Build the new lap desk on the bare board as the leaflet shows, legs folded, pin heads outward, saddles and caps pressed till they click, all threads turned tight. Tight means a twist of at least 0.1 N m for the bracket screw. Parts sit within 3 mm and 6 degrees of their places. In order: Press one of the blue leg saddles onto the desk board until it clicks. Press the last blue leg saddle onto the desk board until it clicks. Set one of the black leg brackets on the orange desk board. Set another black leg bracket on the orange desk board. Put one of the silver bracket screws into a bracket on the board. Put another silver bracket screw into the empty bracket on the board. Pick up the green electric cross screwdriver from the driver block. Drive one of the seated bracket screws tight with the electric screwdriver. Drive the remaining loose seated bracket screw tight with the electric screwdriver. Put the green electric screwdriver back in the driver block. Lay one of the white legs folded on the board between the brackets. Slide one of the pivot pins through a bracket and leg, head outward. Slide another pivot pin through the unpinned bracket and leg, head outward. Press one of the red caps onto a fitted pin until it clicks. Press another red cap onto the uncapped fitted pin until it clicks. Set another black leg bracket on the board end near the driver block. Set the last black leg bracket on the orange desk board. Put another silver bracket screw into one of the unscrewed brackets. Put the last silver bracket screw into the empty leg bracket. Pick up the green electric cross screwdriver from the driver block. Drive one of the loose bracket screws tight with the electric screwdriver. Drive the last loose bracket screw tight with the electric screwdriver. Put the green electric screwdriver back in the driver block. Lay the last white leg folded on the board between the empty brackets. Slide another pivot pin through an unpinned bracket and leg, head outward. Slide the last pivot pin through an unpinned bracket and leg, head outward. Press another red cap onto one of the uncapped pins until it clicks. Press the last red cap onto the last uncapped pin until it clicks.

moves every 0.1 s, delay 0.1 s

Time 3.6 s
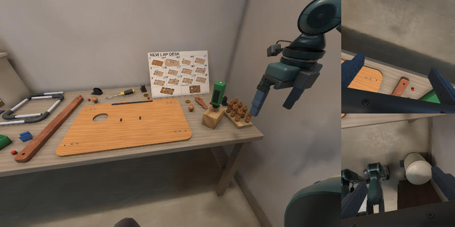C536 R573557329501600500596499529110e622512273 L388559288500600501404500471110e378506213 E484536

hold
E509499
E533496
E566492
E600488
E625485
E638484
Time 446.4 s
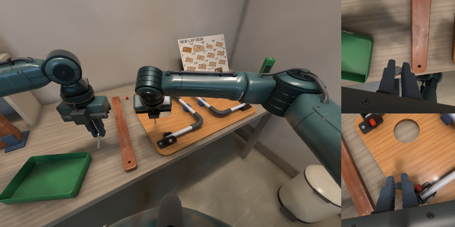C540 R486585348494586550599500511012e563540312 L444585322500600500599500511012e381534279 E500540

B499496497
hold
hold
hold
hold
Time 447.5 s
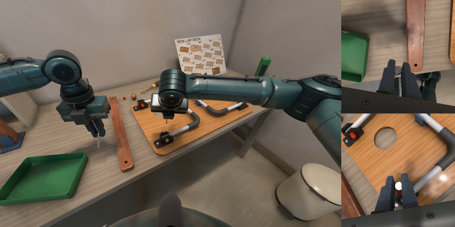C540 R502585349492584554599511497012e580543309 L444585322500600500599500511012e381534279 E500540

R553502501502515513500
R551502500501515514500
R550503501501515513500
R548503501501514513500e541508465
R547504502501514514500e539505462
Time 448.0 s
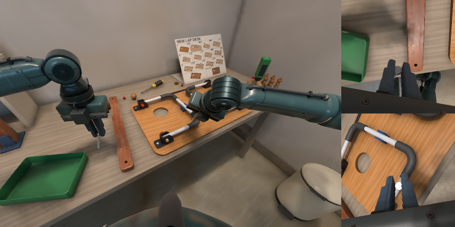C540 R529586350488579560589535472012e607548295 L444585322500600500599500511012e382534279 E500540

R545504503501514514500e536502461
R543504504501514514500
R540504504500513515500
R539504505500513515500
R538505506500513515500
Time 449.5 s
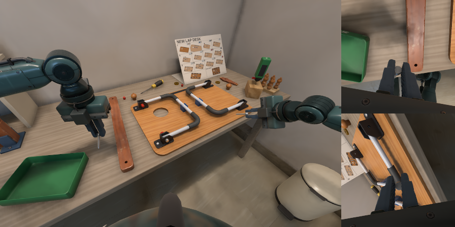C540 R585594360474566571502574433012e633550255 L444585322500600500599500511012e382534279 E500540

R518505513497511516500
R517505513497511516500
R516506513496510517500
R515506513496510517500e498502506
R514505513496510516500e497503509
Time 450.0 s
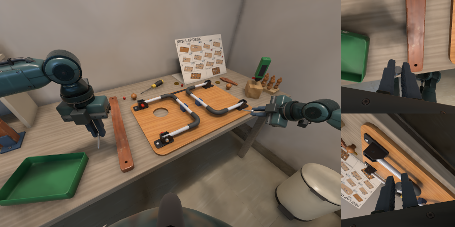C540 R595597367469561573467565431012e633552256 L444585322500600500599500511012e382534279 E500540

R512504513496510516500e497504508
R511506513495510516500
R510505513495510517500
R509505513495509517500
R509505513495509517500
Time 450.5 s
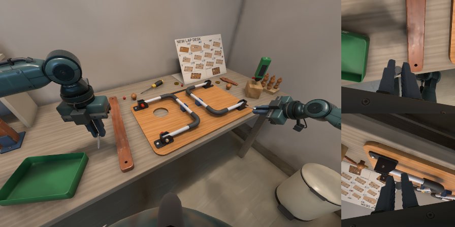C540 R601599374464557574438544435012e631554261 L444585322500600500599500511012e382534279 E500540

R507505513494509516500
R506505512494509516500
R506504511494509517500
R505505511494509517500
R504504510494508516500
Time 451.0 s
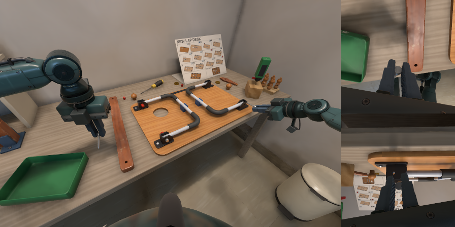C540 R605602380459553574419516444012e628559266 L444585322500600500599500511012e382534279 E500540

R502503506496505510500
R501500503
hold
hold
R501511499502499499500
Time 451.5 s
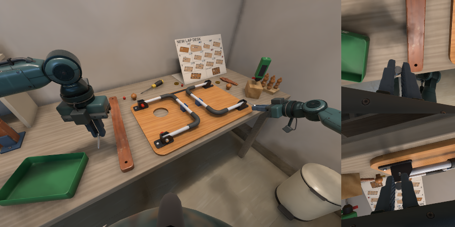C540 R606603383457551574414500450012e626561269 L444585322500600500599500511012e382534279 E500540

R501520498503499498500
R499519500
R498509503
hold
R500501501
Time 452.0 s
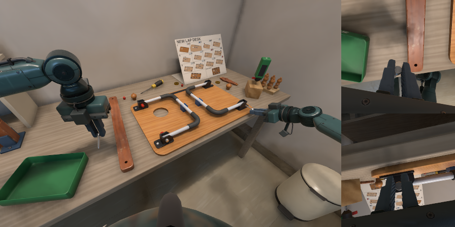C540 R606609383457549575414503449012e624565269 L444585322500600500599500511012e382534279 E500540

hold
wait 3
R499499501
R498499503
R497499504500500501500
R496500505
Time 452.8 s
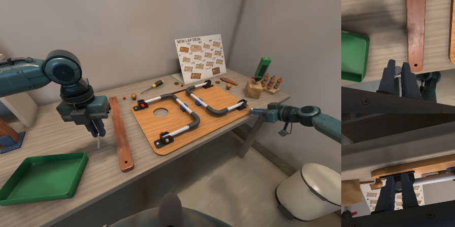C540 R606609384457550575414503449012e624565270 L444585322500600500599500511012e382534279 E500540

R497499506
R497500506
R498500504
hold
hold
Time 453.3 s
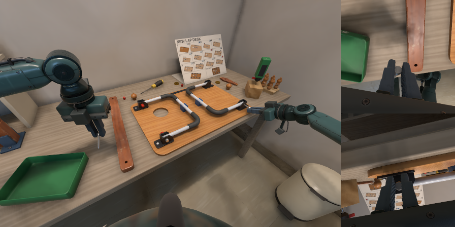C540 R604609387456549575414502449012e622566273 L444585322500600500599500511012e382534279 E500540

hold
R499500502
R497500505
R496500507
R495500508
R495500508
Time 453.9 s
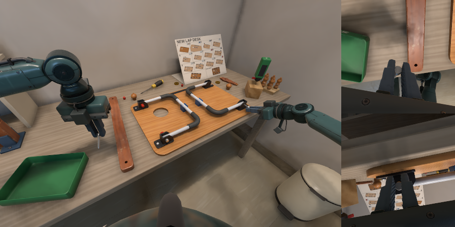C540 R603609389456549575414502449012e621566274 L444585322500600500599500511012e382534279 E500540

R496500507
R496500507
R497500507
R498500504500500499500
hold
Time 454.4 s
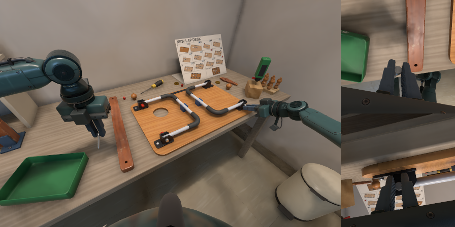C540 R601609392456549575414502449012e618567278 L444585322500600500599500511012e382534279 E500540

hold
R499500501500500500513
hold
hold
hold
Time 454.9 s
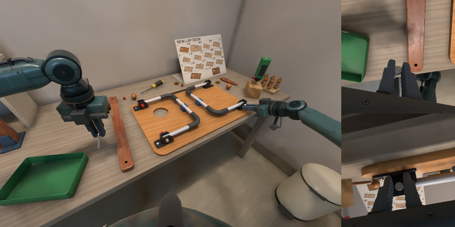C540 R601609393457550575414503449023e618567278 L444585322500600500599500511012e382534279 E500540

hold
hold
hold
R501497497e504494498
R503492494
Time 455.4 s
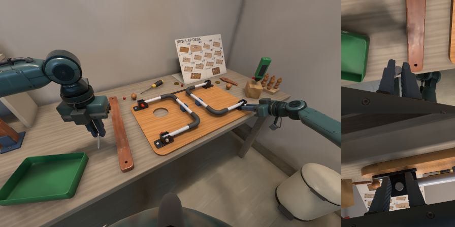C540 R601609393457550575414503449025e618567278 L444585322500600500599500511012e382534279 E500540

R502480493501498498500
R499471494502496495500
R494473495503493490500
R490483496505490486503
R488489497506488485500
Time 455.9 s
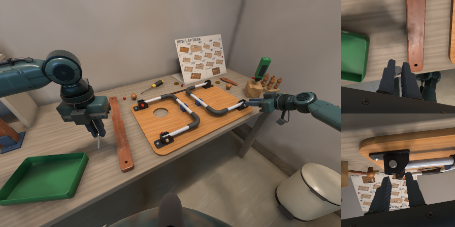C540 R600599390457552574419513443025e623560275 L444585322500600500599500511012e382534279 E500540

R487491497506488485504
R487491497505488486500
R486492497505487486500
R486493497506487486500
R485493497506488486500
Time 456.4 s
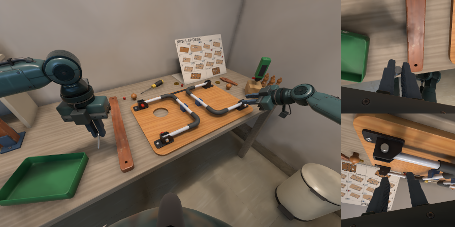C540 R593594388455556570440539430030e623557275 L444585322500600500599500511012e382534279 E500540

R485494497506488486500
R485494497506487486503
R484495497506487486500
R484495497506487487500
R483495497506486487500
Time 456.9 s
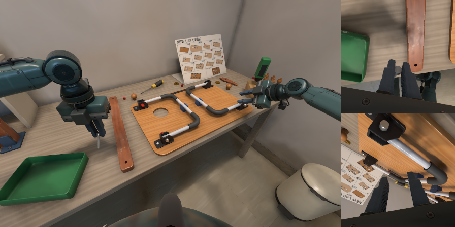C540 R585591386454560566470559425033e623556277 L444585322500600500599500511012e382534279 E500540

R484495497506486487500
R483495497506486487500
R483496497506487488500
R482497497507486488503e498494504
R482497497507486488500e497494506
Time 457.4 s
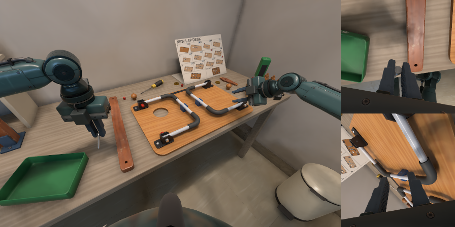C540 R576589385453564561503570429034e621555279 L444585322500600500599500511012e382534279 E500540

R481496497506486488500
R481497497506486488500
R481497497506486488500
R481497497507485488500
R481497497507485489500
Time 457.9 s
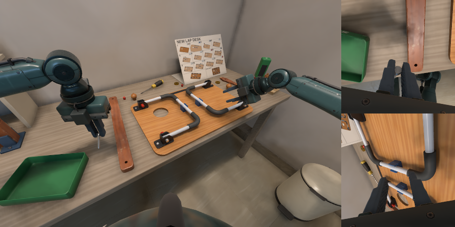C540 R566587383452567556536574443036e619553282 L444585322500600500599500511012e382534279 E500540

R480498497506485489503
R479498497506485489500
R480498496506485489500
R480497497507485490500
R480497497507485490500
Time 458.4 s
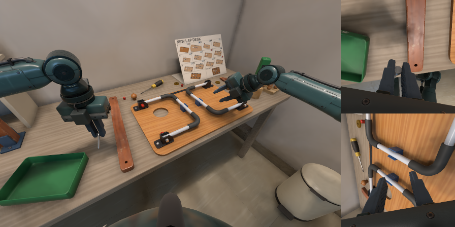C540 R556586382452571551564569465039e616552286 L444585322500600500599500511012e382534279 E500540

R479498497507485490500
R479498496506484490500
R479498497506484490500
R479498497507484490500e491495509
R479498497507484491500e491494509
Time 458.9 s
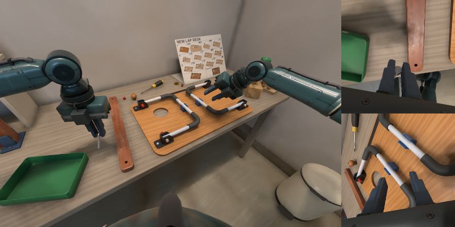C540 R545585380451574546581558494039e611551291 L444585322500600500599500511012e382534279 E500540

R479498497507484491500
R479498497507484491500
R479499497507484491500
R479498497507484492500
R479498497507484492500
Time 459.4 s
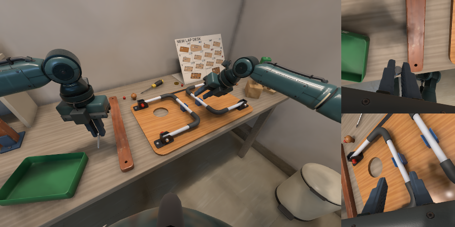C540 R533584378451576541587542526039e606549296 L444585322500600500599500511012e382534279 E500540

R479498497507484492500
R479499497507483492500
R479499498507483492500
R479498498507483492500
R479499497507483492500
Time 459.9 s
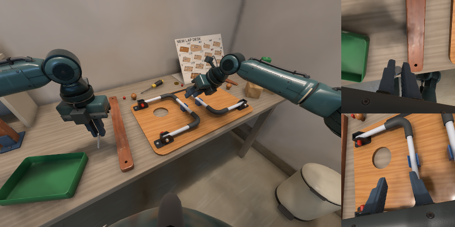C540 R522583377450579536579525556039e599548301 L444585322500600500599500511012e382534279 E500540

R480499497507483493500
R481499498507483493500e485496508
R481499498507483494500e485495508
R480499497507483494500
R482500498506485494500
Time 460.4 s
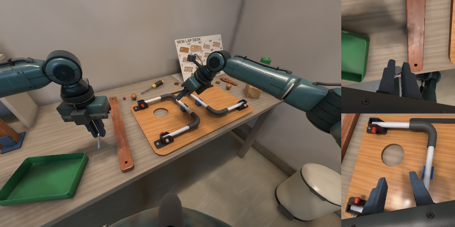C540 R512583376450581530560507580039e591547305 L444585322500600500599500511012e382534279 E500540

R488499499504490496500
hold
hold
hold
B501500501
B506498508
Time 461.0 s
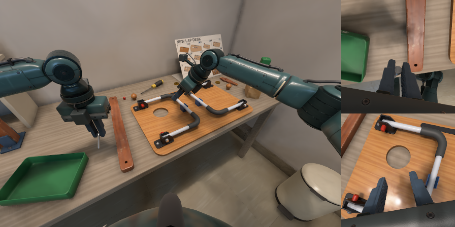C540 R508582375450582528550500587039e587546307 L444585322500600500599500511012e382534279 E500540

B516494520
B528489536
B540486550
B549484561
B556482569
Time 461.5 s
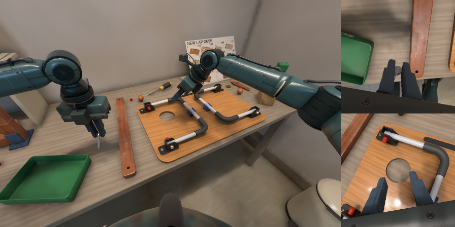C540 R508582375450582528550500587039e587546307 L444585322500600501599500512012e381534279 E500540

B559480573
B560480575
B559481574
B555483570
B549484561
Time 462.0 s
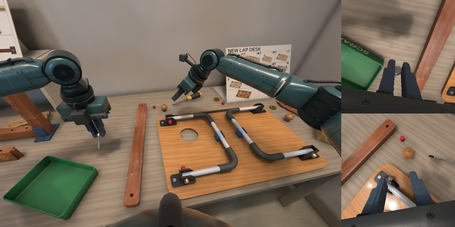C540 R508582375450582528550501587039e587546307 L444585322500600500599500512012e381534279 E500540

B540486550
B529490537
B517494523
hold
hold
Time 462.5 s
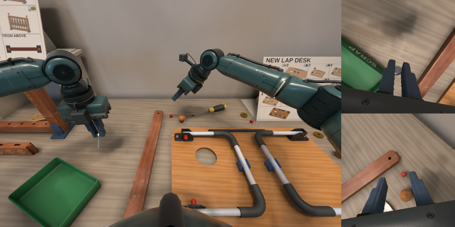C540 R508583375450582528550501587039e587546306 L444585322500600500599500511012e382534279 E500540

hold
hold
hold
hold
R502521499
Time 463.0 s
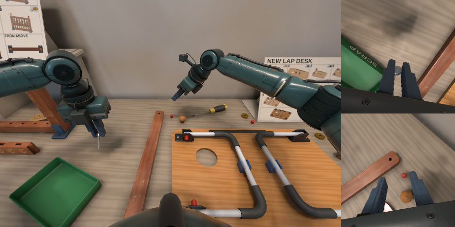C540 R508582375450582528550500587039e587546307 L444585322500600500599500511012e382534279 E500540

R503543499
R501555500
R499549502
R498531501
R499511501501500500500
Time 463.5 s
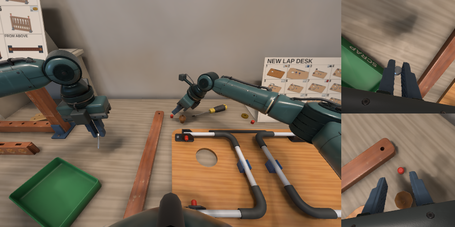C540 R508604375450582528550501587039e587556306 L444585322500600500599500511012e382534279 E500540

hold
hold
R495509505e492500503
R489517509
R487520510
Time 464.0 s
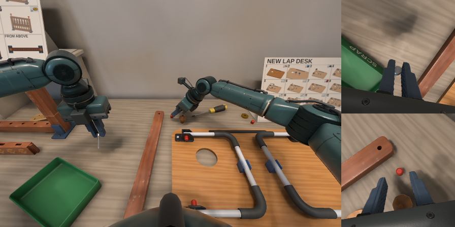C540 R507607377450582529550500587039e585558306 L444585322500600500599500511012e381535279 E500540

R489518509
R491514507500500500500
R492512504
R496507502
hold
